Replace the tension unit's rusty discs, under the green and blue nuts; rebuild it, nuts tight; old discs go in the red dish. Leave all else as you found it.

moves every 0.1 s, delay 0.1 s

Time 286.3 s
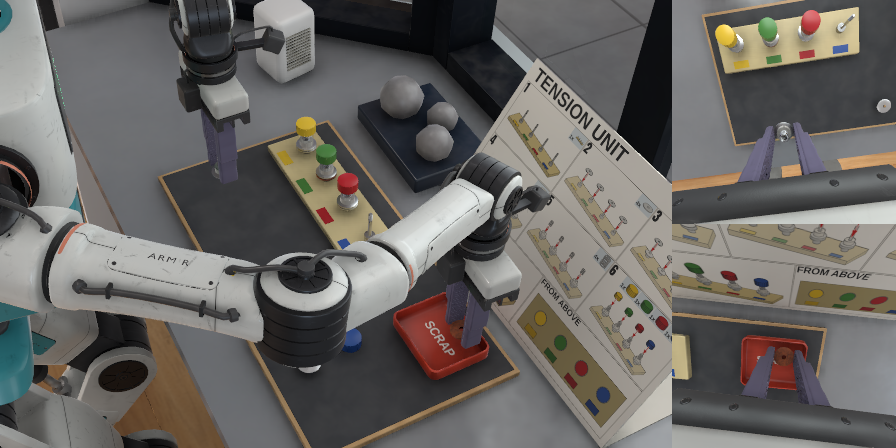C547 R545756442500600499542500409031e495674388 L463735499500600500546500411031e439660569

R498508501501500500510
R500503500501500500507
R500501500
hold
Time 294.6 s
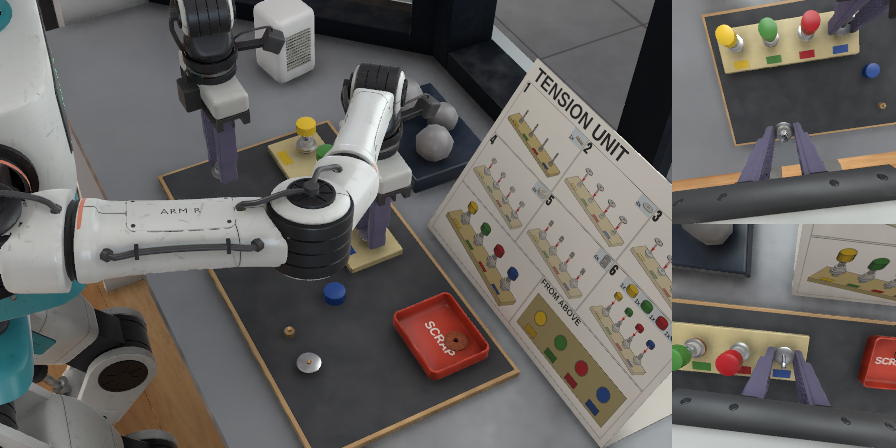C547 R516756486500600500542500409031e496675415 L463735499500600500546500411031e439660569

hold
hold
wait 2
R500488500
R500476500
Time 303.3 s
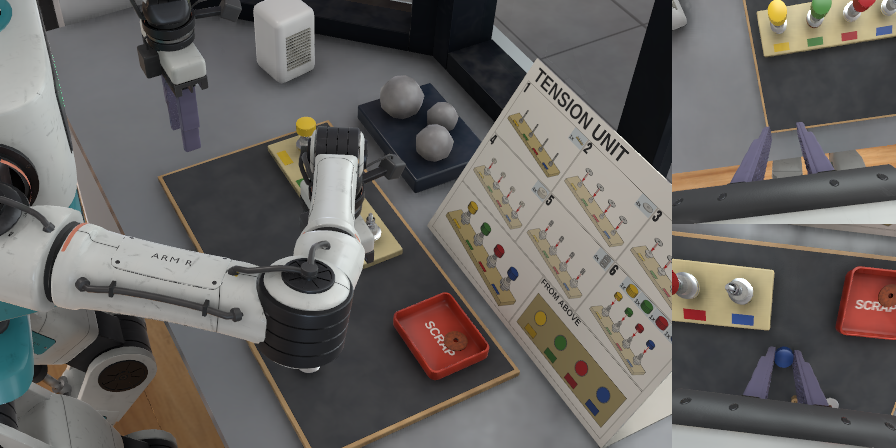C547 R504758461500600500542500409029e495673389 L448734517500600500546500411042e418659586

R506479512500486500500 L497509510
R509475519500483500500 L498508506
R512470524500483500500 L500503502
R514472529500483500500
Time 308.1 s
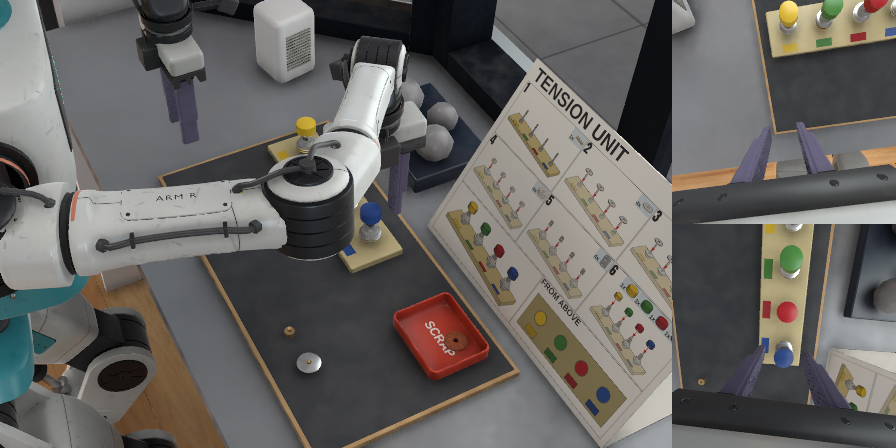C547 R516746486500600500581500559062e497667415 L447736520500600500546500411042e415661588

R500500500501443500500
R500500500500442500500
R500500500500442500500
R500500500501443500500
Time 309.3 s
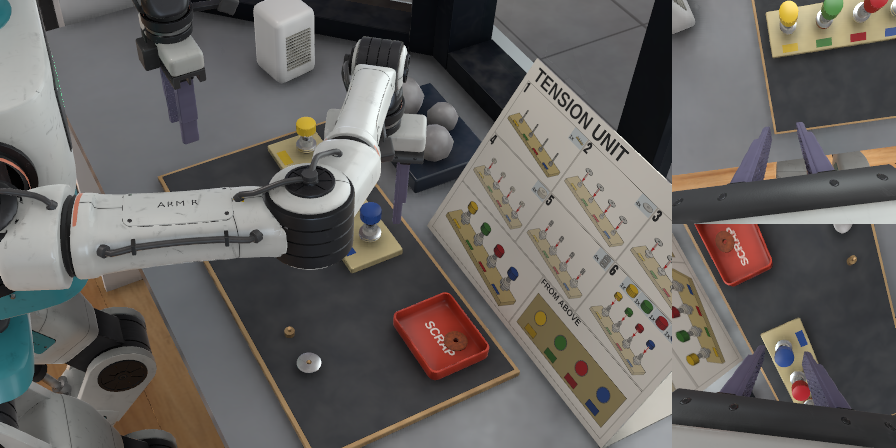C547 R516746486500600500401500486062e497669415 L447736520500600500546500411042e415661588

R500500500500443500500
R500500500501447500500e501496500
R500500500501467500500
hold
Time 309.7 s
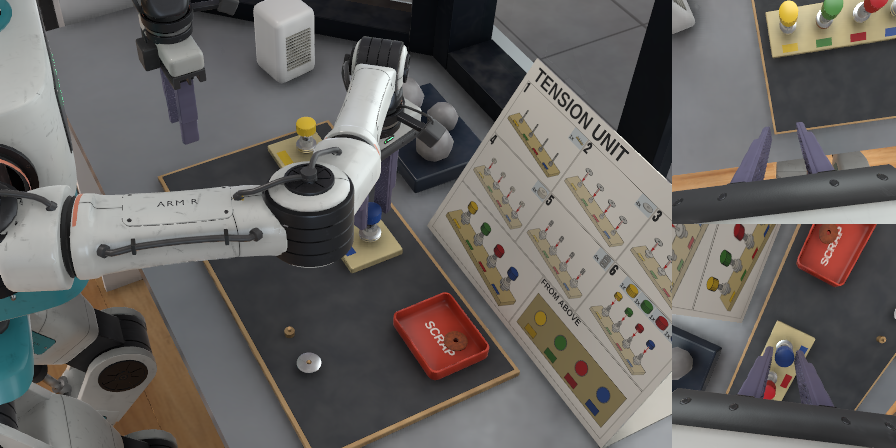C547 R516746486500600500435500424029e497669414 L447736520500600500546500411042e415661588

hold
hold
R501499500500500499496
hold
hold
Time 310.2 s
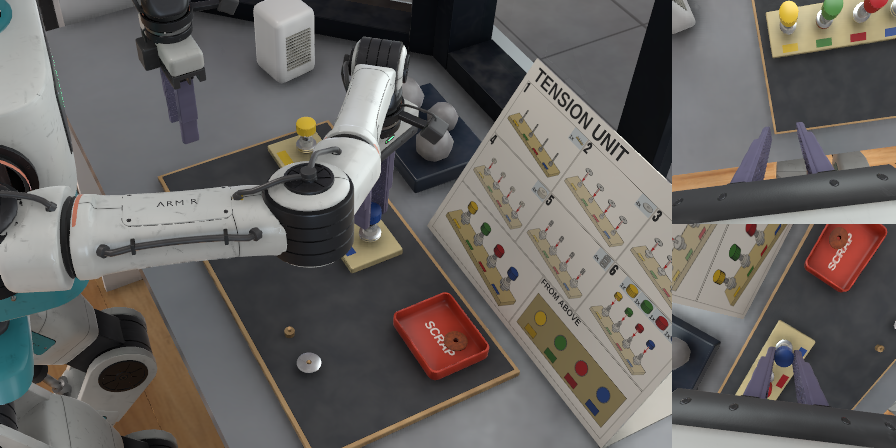C547 R516746486500600500436500423029e497669415 L447736520500600500546500411042e415661588

R501499500500525500500
R501500500500549500500
R501500500499557500500
R501499500499557500500
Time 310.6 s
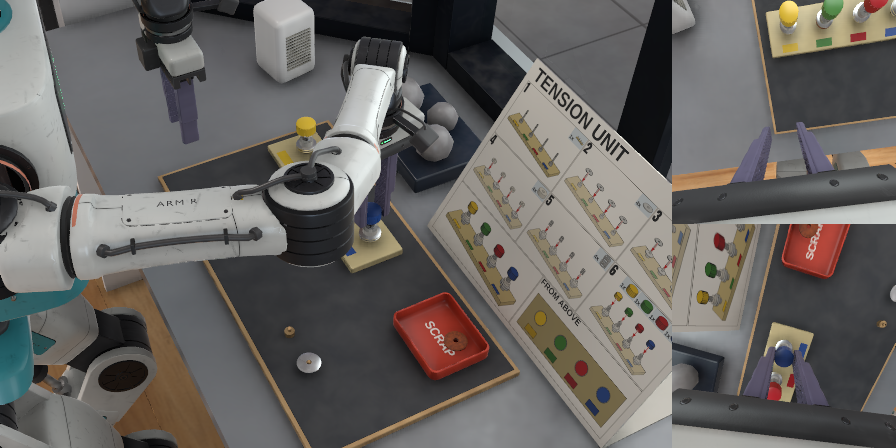C547 R516746486500600500408500462028e497669415 L447735520500600500546500411042e415661588

R501499500500557500500
R500499500500557500500
R500500500500557500500
R500500500500557500500
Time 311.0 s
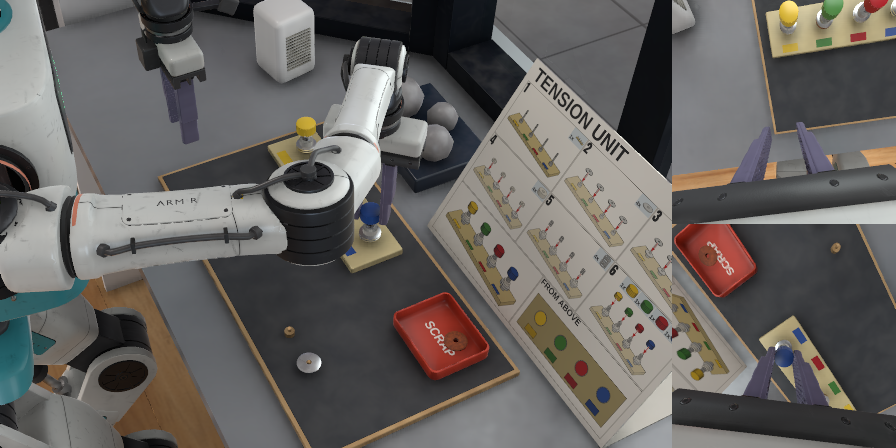C547 R516746486500600500412500547028e497668415 L447736520500600500546500411042e415661588

R500499500500557501500
R500499500500557501500
R500499500500557500500
R500499500500557500500
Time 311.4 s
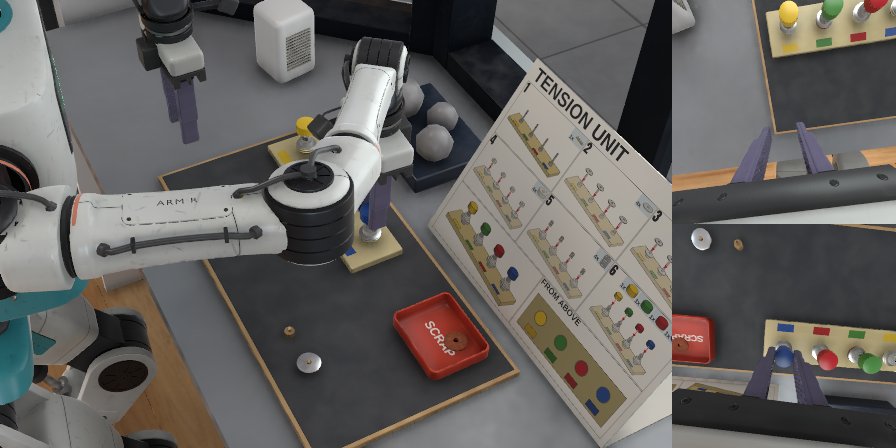C547 R516746486500600500480500598028e497668415 L447736520500600500546500411042e415661588

R500500500500557500500
R500500500500557500500
R500500501500557501500e500496503
R500500501500557501500
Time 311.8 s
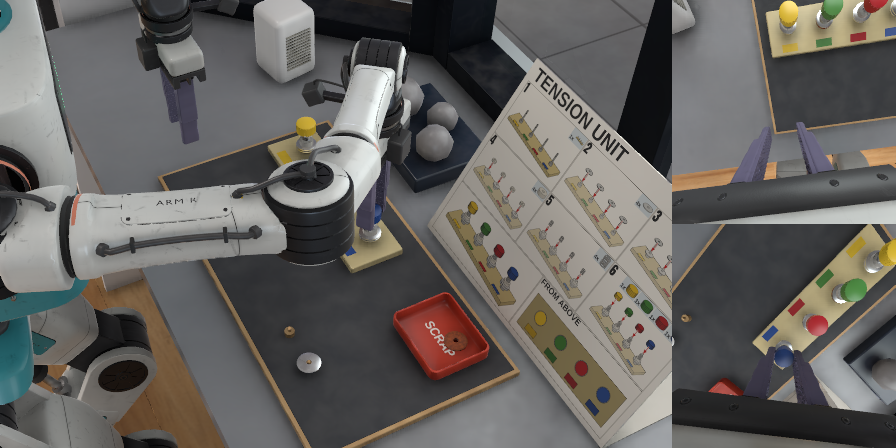C547 R516746486500600500562499578028e497667415 L447735520500600500546500411042e415661588

R500499501499557500500
R500499501499553501533
R500499501500533501500
R500499501500509500500
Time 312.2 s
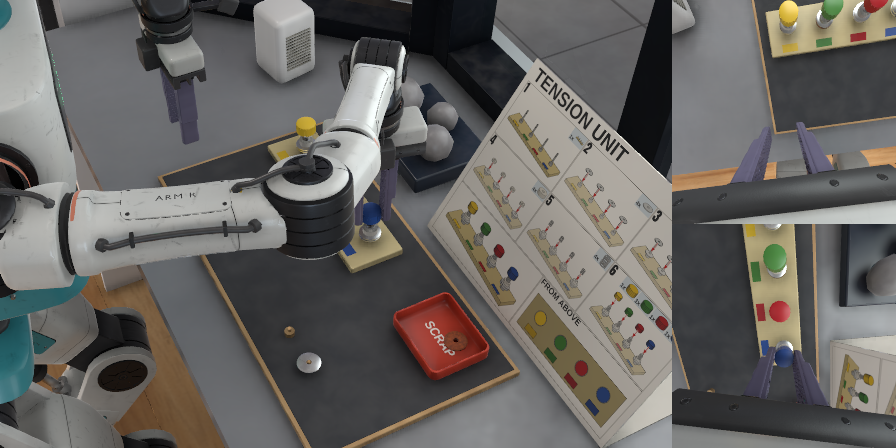C547 R516746486500600500600500509029e497666415 L447736520500600500546500411042e415661588

R500499501500479500500
R500501500500454500500
R500501500500444500500
R500500500500443500500
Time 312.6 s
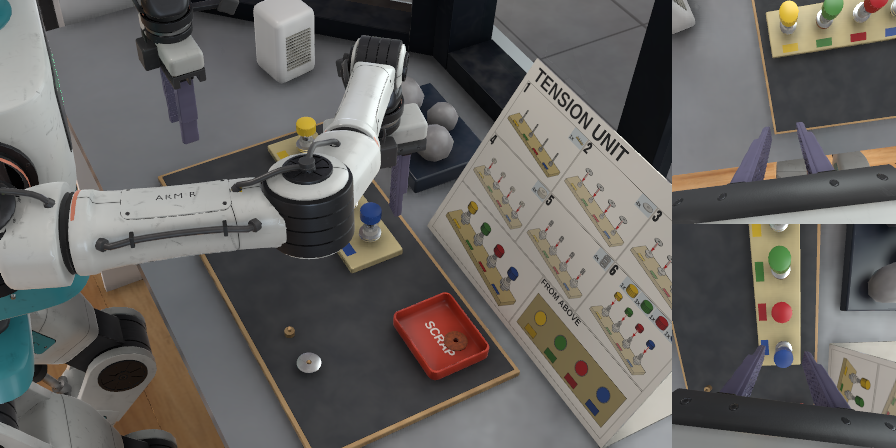C547 R516746486500600500587500549061e497667415 L447736520500600500546500411042e415661588

R500500500501443500500
R500500500501442500500
R500500499500442500500
R500500500500443500500
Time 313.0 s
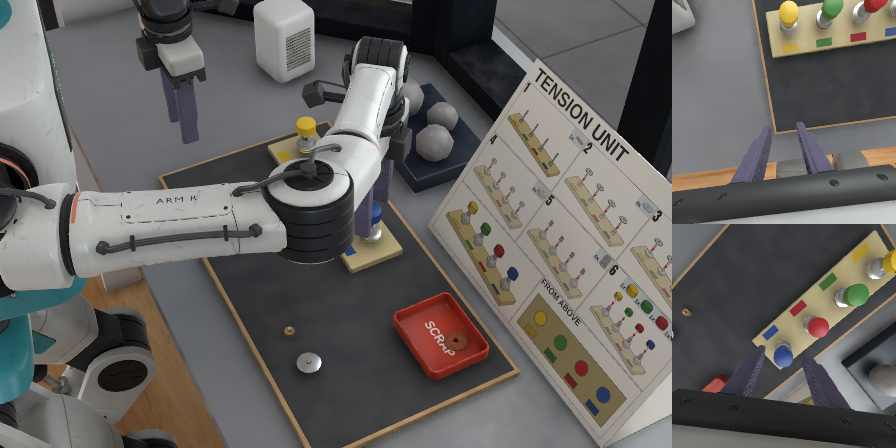C547 R516746486500600500517500599061e497668415 L447736520500600500546500411042e415661588

R500501500501443500500
R500501500501443499500
R500500500500443499500
R500499500500443500500
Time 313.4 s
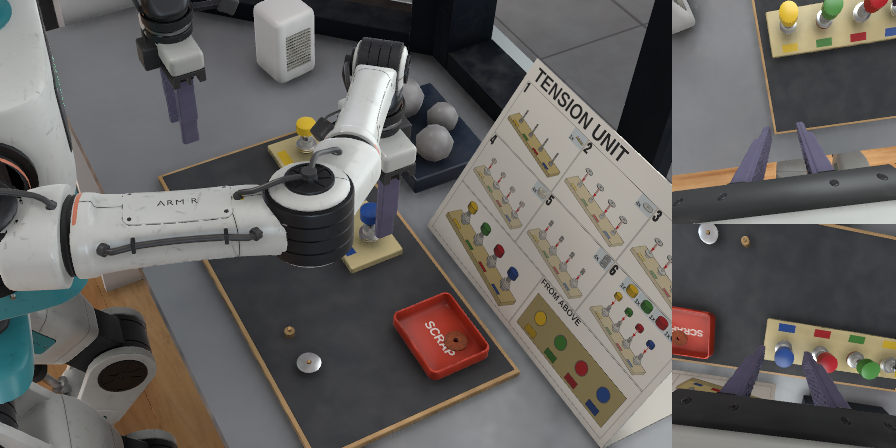C547 R516746486500600500435500576061e497669415 L447736520500600500546500411042e415661588

R500500500500443500500
R500500500500443500500
R500500500500443500500
R500500500501443500500
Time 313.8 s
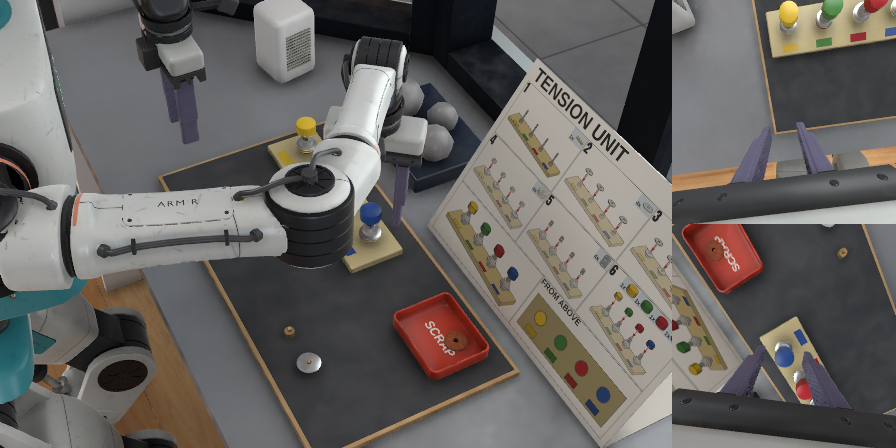C547 R516746486500600500400500497061e497669415 L447736520500600500546500411042e415661588

R500500500501443500500
R500500500500443500464e500498501
R500500500500443500500
R500500500500447500500
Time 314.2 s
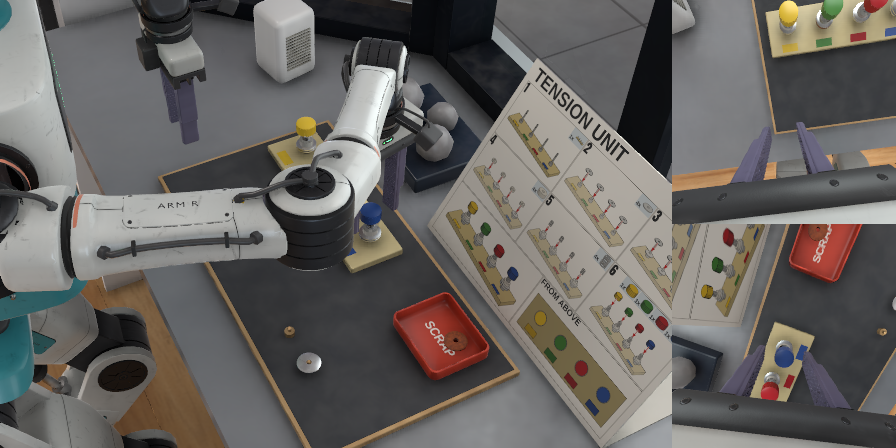C547 R516746486500600500438500421061e497669415 L447736520500600500546500411042e415661588

R500500499500467500500
R500500500
hold
hold
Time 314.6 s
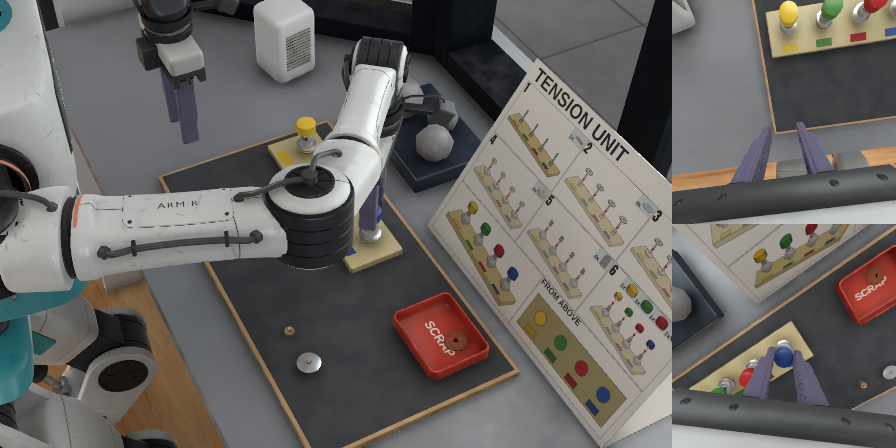C547 R516746486500600500474500403029e497670415 L447736520500600500546500411042e415661588

R500500500500500500495
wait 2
R500500501500524500500
R500500501500549500500
R500500501500557500500
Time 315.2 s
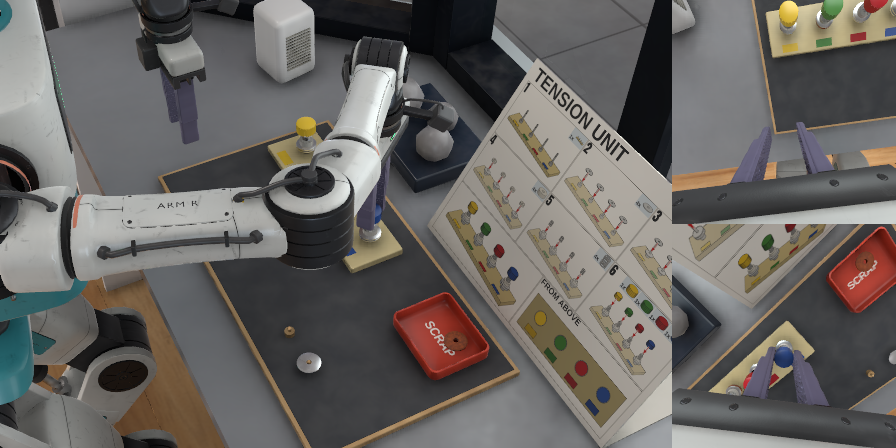C547 R516746486500600500441500419029e497670415 L447736520500600500546500411042e415661588

R500500500500557500500
R500500501500557500500
R500500501499557500500e500496502
R500500501500557501500 Le499497501
